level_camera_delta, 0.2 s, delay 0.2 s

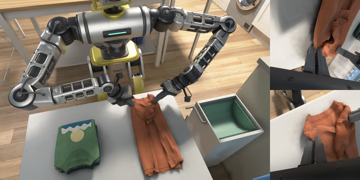R -14 695 462, 47 87 12, 88 -48 1, 4. L 113 699 492, -69 70 -17, -62 -70 -35, 3. Base. Camera 1439, 1 79 62, 100 -1 0

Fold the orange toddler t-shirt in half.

R500484492517519481502 L503483493513485513497 B500500500
